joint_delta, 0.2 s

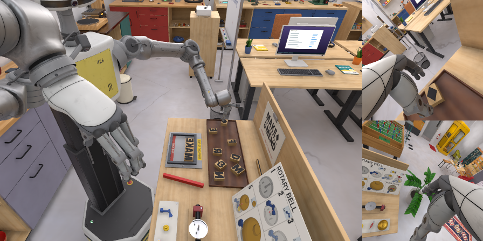R joints 80 75 -32 94 -100 99 -146, 596 -313 1484, 0 0 -100, 100 0 0, 104, tips 9 -10 133, 25 112 135, 7 113 135, -11 113 131. L joints 34 74 -71 96 47 -84 146, 498 613 931, 0 0 -100, 22 -98 0, 72, tips 11 -6 134, 26 -95 135, 7 -95 135, -11 -43 71. Torso joints 913. Base. Camera 852 -476 1776, -42 66 -62, 84 54 0

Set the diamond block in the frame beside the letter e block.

L495483496477491511499491t500497500i500505500m500504500r500500500 B500500500
